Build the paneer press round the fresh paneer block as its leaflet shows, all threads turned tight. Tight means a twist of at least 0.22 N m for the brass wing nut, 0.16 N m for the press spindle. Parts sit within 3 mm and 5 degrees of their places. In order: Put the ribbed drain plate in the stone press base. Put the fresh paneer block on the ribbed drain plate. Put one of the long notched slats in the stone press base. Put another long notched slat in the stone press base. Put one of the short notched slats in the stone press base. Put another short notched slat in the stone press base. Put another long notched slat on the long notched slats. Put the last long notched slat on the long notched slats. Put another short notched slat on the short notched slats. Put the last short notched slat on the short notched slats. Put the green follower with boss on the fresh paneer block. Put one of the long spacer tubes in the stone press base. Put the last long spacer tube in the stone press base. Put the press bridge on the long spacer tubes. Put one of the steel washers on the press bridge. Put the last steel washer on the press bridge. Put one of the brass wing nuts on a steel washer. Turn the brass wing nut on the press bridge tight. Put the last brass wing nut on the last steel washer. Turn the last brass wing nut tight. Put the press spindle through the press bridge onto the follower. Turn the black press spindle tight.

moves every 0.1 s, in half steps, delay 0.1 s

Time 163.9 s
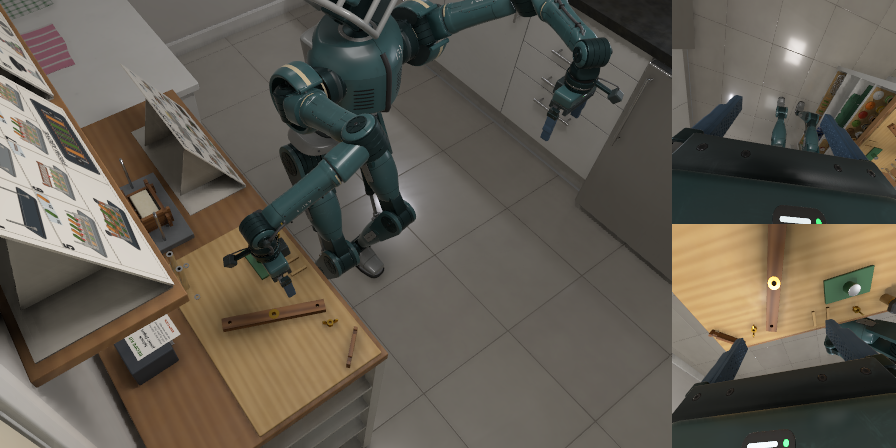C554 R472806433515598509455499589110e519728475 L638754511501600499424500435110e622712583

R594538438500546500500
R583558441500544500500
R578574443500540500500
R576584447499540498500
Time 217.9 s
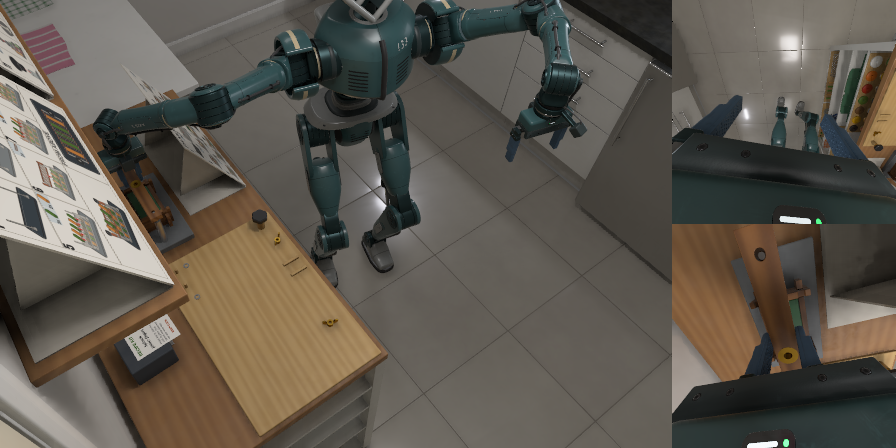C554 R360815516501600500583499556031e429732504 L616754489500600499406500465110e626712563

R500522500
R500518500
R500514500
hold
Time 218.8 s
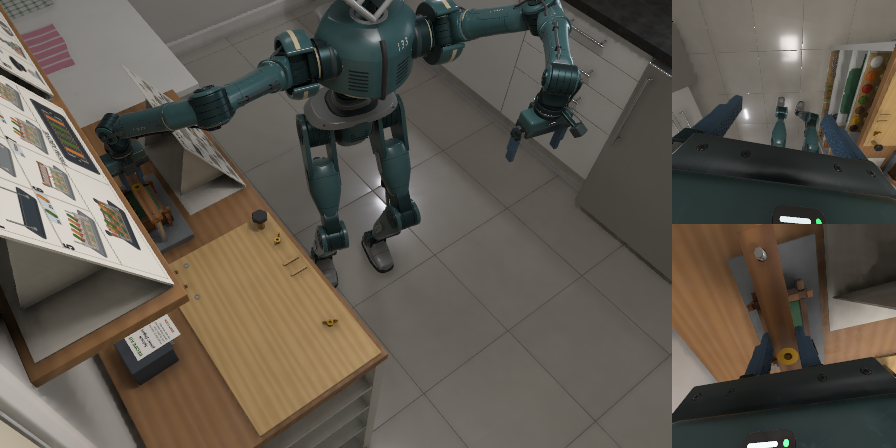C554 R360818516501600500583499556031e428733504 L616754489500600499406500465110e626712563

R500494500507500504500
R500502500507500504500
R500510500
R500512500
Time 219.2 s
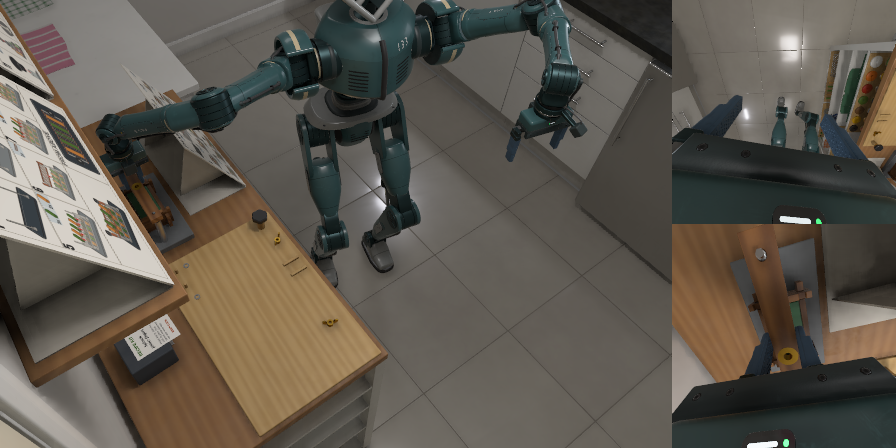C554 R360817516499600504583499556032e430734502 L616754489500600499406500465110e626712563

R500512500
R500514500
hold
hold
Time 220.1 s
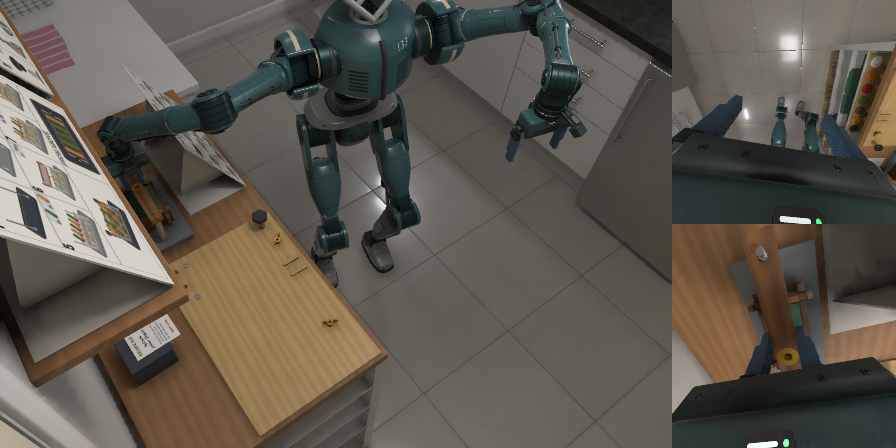C554 R360817516498600505583499556031e431734502 L616754489500600499406500465110e626712563

R499500502507500504500
R500510500505500503500
R500514500
R500512500
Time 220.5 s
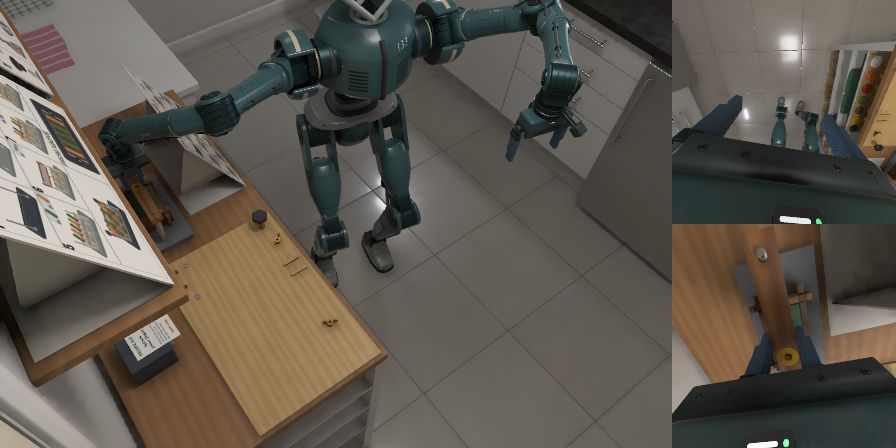C554 R360818516496600509583499556032e432735501 L616754489500600499406500465110e626712563

R500514500
hold
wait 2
R500508500
R500502500
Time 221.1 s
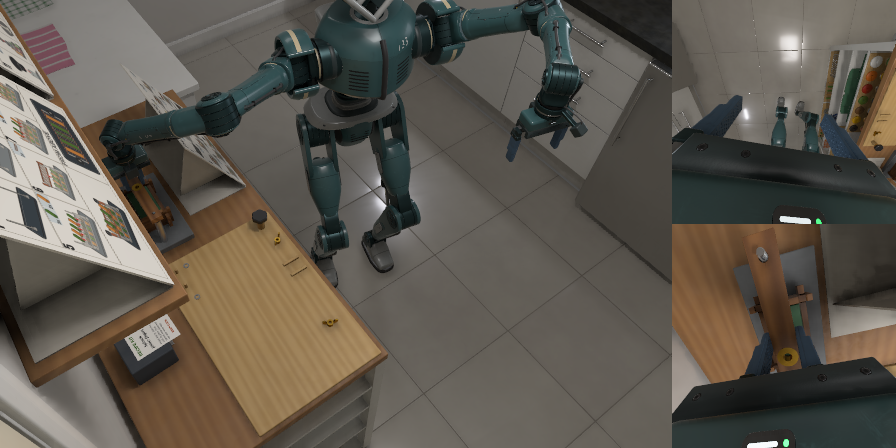C554 R360818516495599509583499556031e432736500 L616754490500600499406500465110e626712563

R500496500502500501500
R500492500505500503500
R500494500507500504500
R500502500507500504500
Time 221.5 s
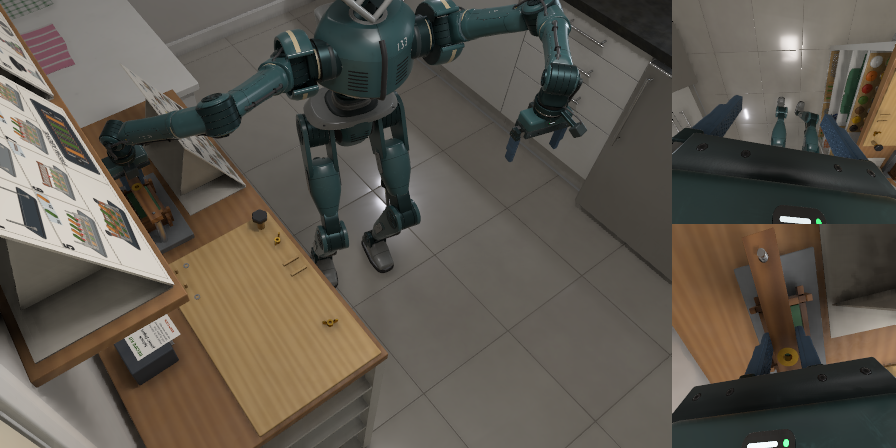C554 R360817517494599512583499556031e434736500 L616754489500600499406500465110e626712563

R500510500
R500512500
R500512500
R500510500
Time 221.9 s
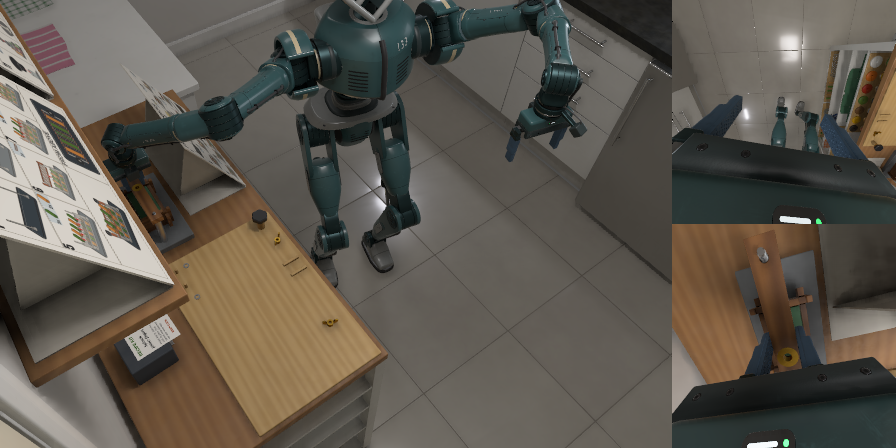C554 R360818517492599515583498556032e435738499 L616754489500600499406500465110e626712563

hold
hold
hold
R500498500500500500500
R500494500
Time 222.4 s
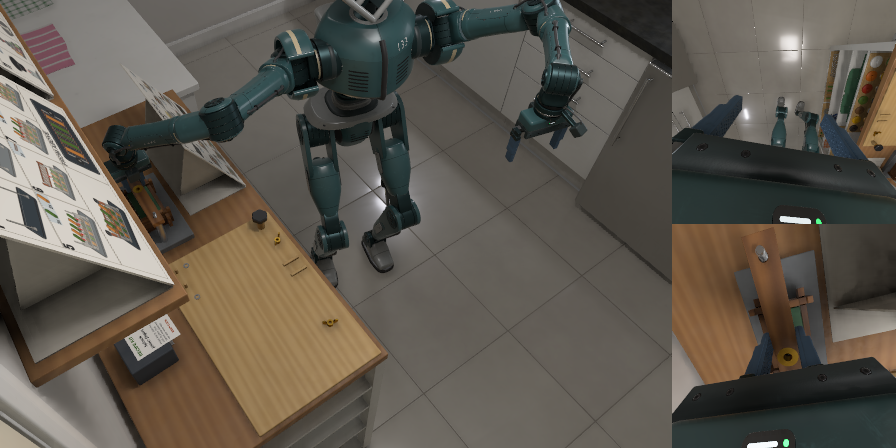C554 R360819517492599515583498556031e434738499 L616754489500600499406500465110e626712563

R500496500503500502500
hold
R501504498503500502500
R500506500
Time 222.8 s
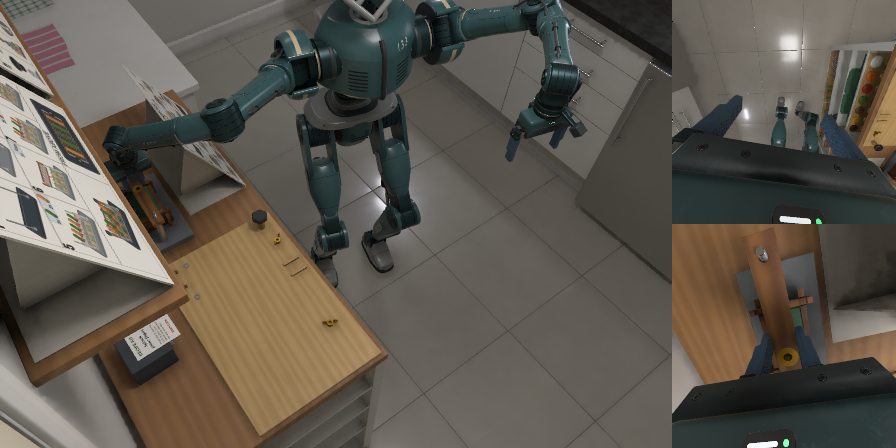C554 R360819517491598516583498556031e435738498 L616754489500600499406500465110e626712563

hold
hold
hold
R500500500
R500496500500500500500
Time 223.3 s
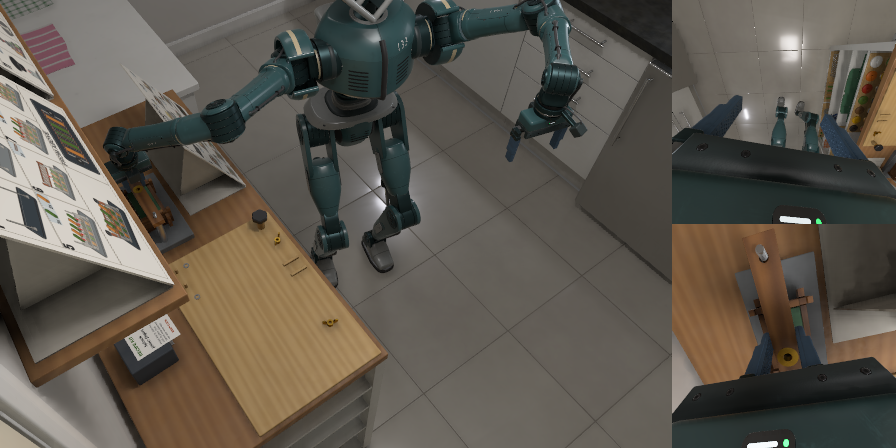C554 R360819516491598516583498556031e435738498 L616754489500600499406500465110e626712563

R501496498498500499500
R501500498497500498500
R501504498
R501506498
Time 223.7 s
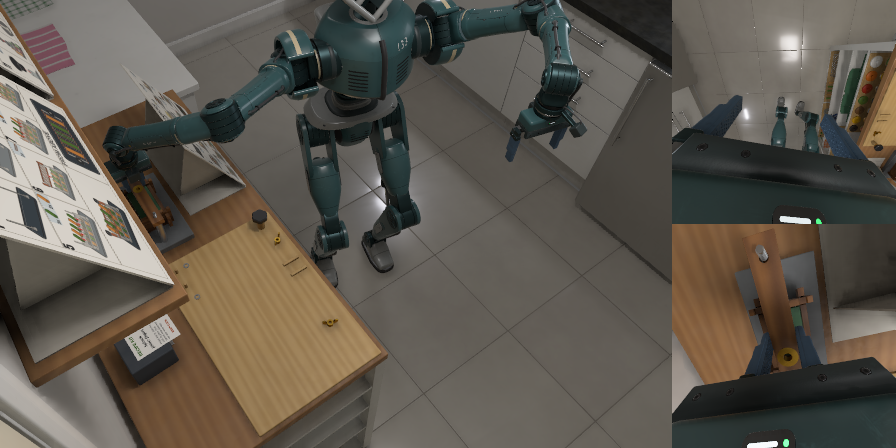C554 R360819516491598515583498556031e435738498 L616754489500600499406500465110e626712563

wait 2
R501500498
R501496498
R498494499500500500500
hold
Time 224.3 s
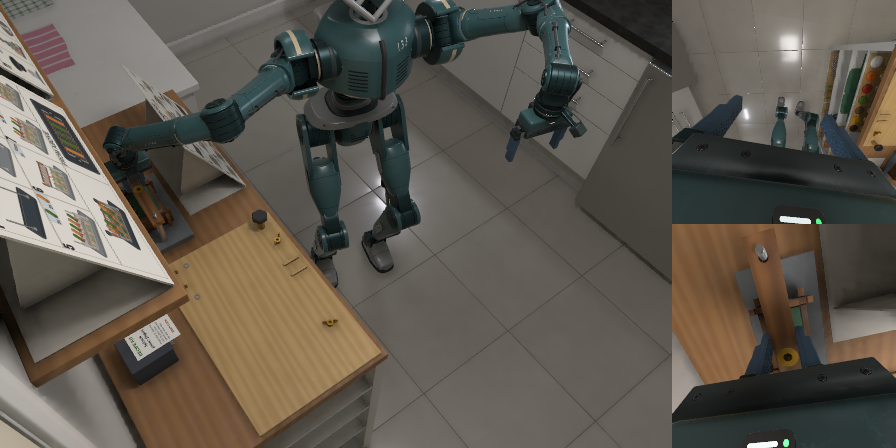C554 R360819516492598516583498556031e435738498 L616754489500600499406500465110e626712563

R498498499502500501500
R498504499
R498506499
R498506499
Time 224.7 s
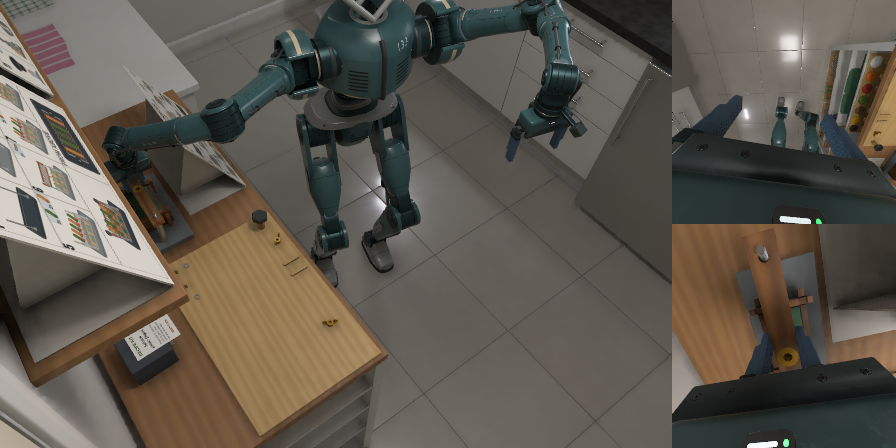C554 R360819516491598516583498556031e435738498 L616754489500600499406500465110e626712563

hold
R497504501
hold
hold
R498504499502500501511
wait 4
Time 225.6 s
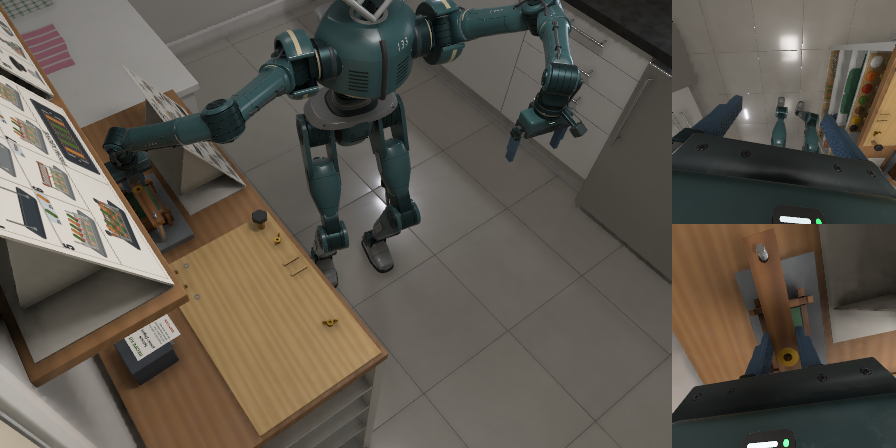C554 R360819516491598516583498556031e435739498 L616754490500600499406500465110e626712563

hold
R497504501
hold
hold
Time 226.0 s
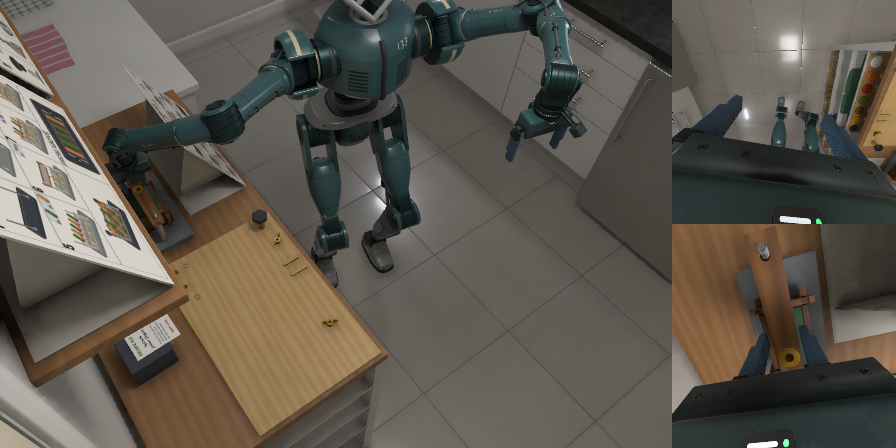C554 R360820516491598517583498556042e435739498 L616754489500600499406500465110e626712563

hold
R500492500
R500480500
R502460501
R503448499
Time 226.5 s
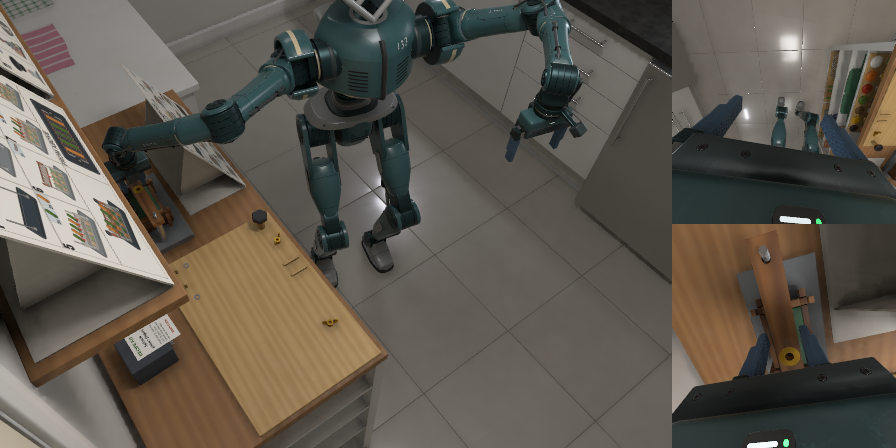C554 R360817516491598517583498556042e436737498 L616754489500600499406500465110e626712563

R508440491498504499500
R515440479498512499486
R530452460497524498500
R547468439495534497500
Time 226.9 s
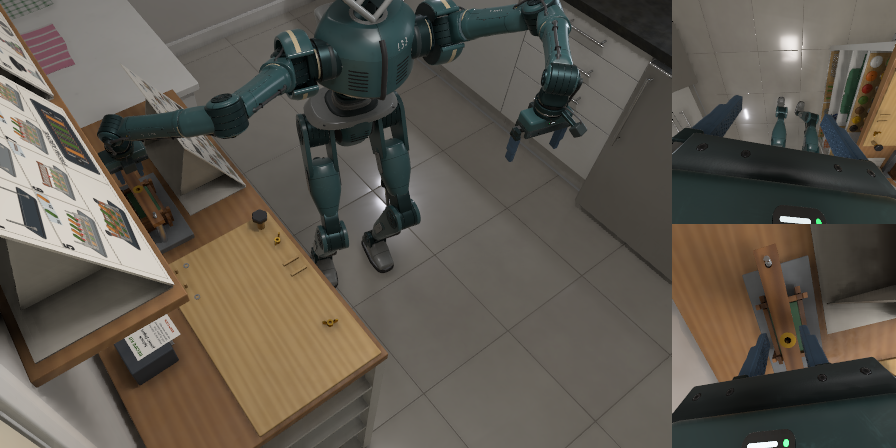C554 R362805513492598516586498551036e441733497 L616754489500600499406500465110e626712563

R562484420490544497500
R572494408489552496500
R577500403488554497500
R574506404489554498500
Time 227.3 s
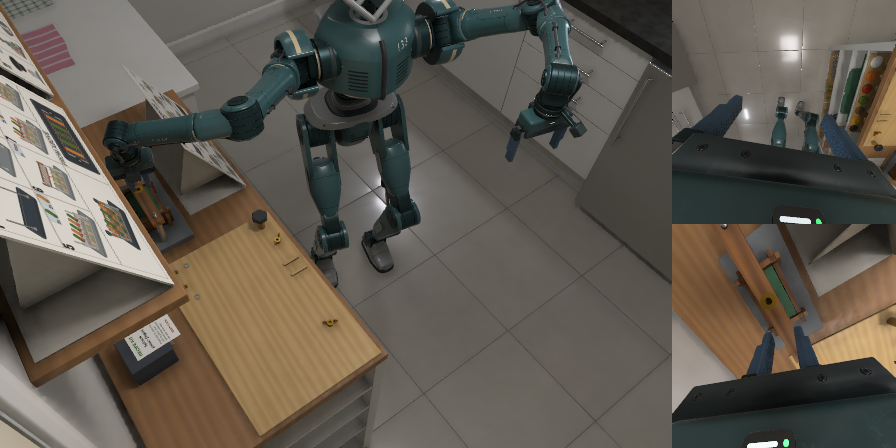C554 R376802497499599511598499521028e452733493 L616754489500600499406500465110e626712563

R567520412489550498500
R557536422491544499500
R548562438493536500500e529526489
R537586452495528501500
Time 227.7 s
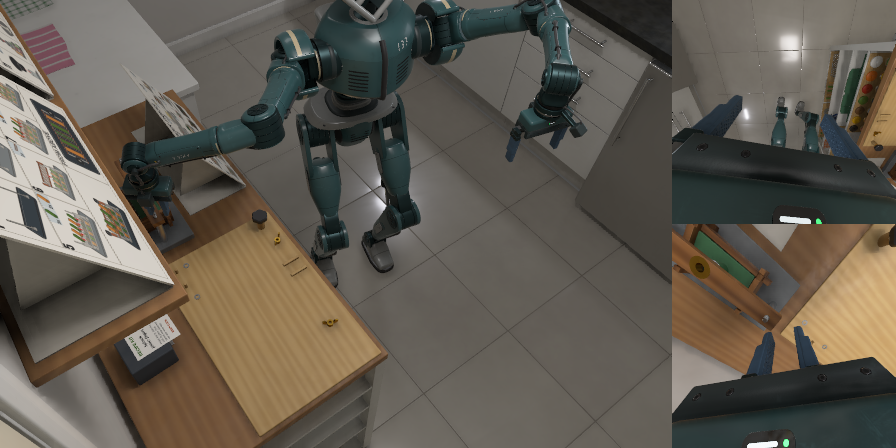C554 R389807479501600505599499487028e461738490 L616754489500600499406500465110e626712563

R528604463496522500500
R523610469496518500500
R518602473496514500500
R515588479496512502500
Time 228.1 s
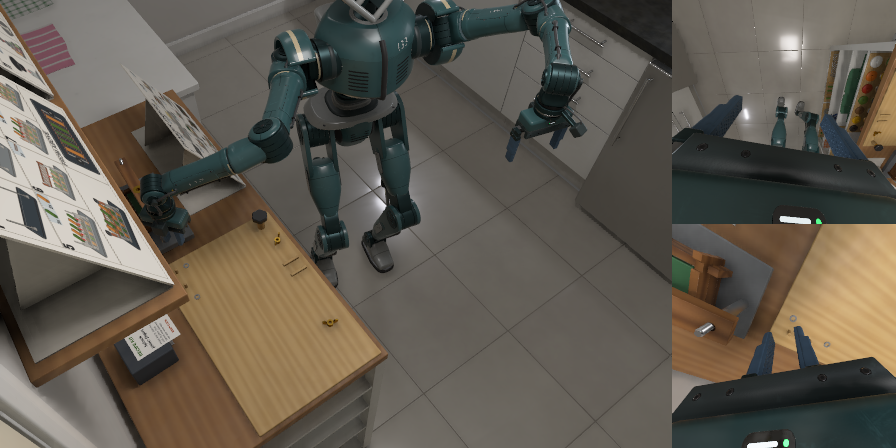C554 R395829472501600502596499472028e463749489 L616754489500600499406500465110e626712563

R512564484497508501500
R509540489497506501500
R503518495
hold
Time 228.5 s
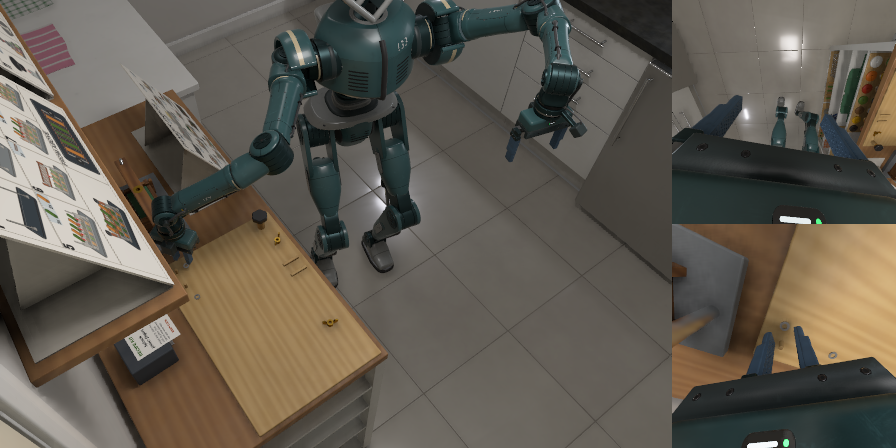C554 R397841469501600501594499466028e463755488 L616754489500600499406500465110e626712563

hold
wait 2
R500510500
R500520500
R500528500
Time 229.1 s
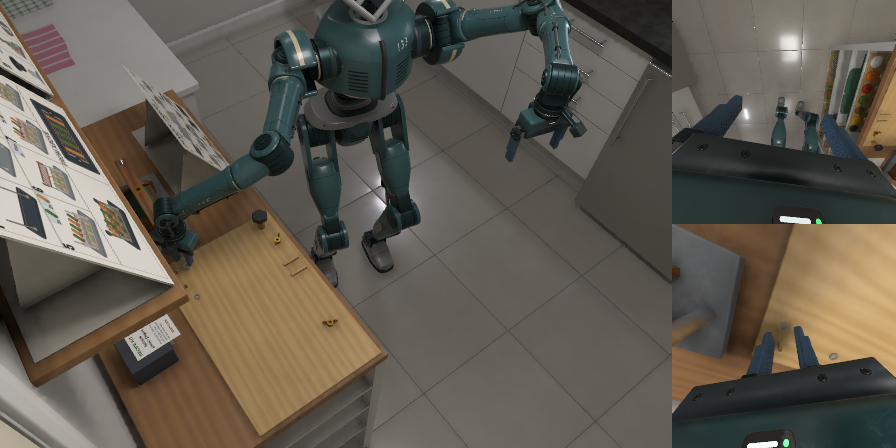C554 R397842468501600500594500466028e462756489 L616754489500600499406500465110e626712563

R500530500
R500524500
R500514500
hold
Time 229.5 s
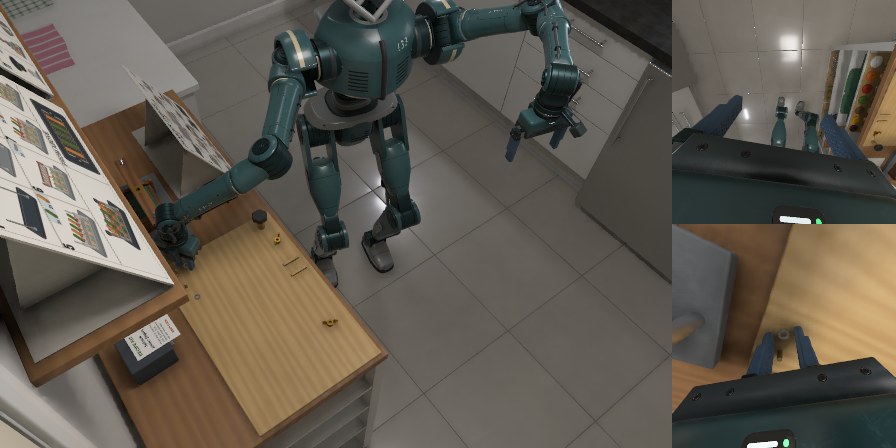C554 R397847468501600500594500466028e461759489 L616754489500600499406500465110e626712563

hold
R500504500500500500483
hold
hold
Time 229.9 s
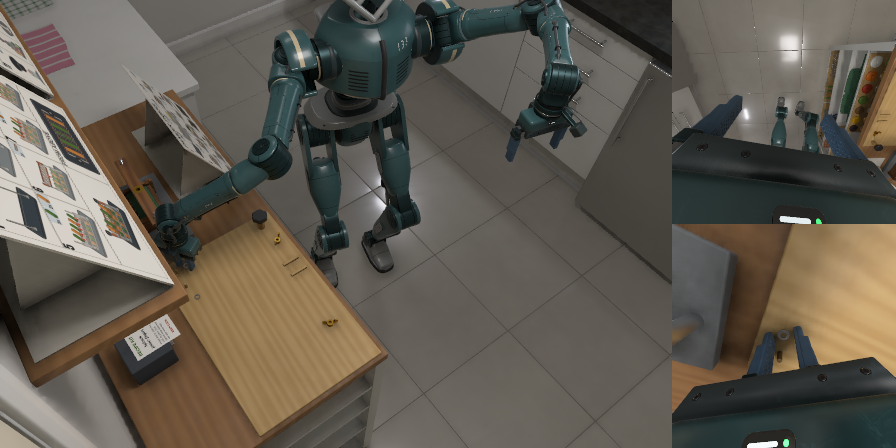C554 R397847468501600500594500466019e461759489 L616754490500600499406500465110e626712563

hold
hold
R500504500502500501496
R500504500502500501505
hold
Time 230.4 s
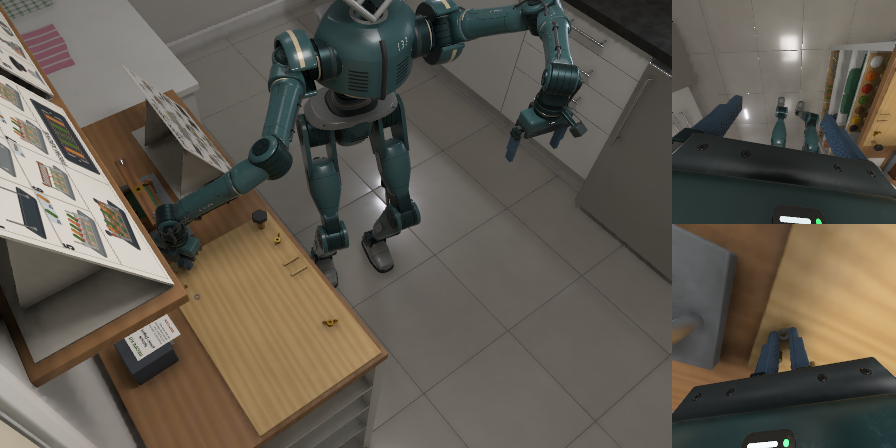C554 R397847468500600501594500466014e461759489 L616754490500600499406500465110e626712563

hold
R499498502
R499490502
R496466507
R491440511
R487412518
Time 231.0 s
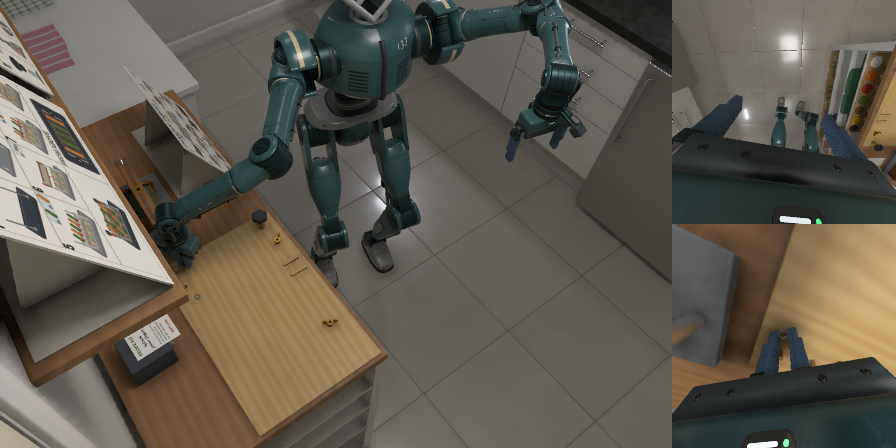C554 R396843469500600501594500466014e462755488 L616754489500600499406500465110e626712563

R481396524
R476386533501502498500
R471386539
R465396549500502500500
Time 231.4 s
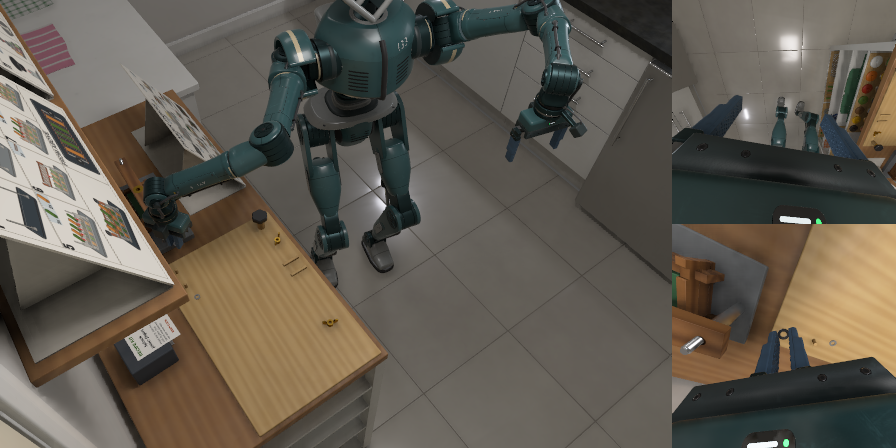C554 R392821475500600501594500466014e462742489 L616754489500600499406500465110e626712563

R456414560500504500500
R445440575
R436464586501504498500
R428484597500506500500e430482522
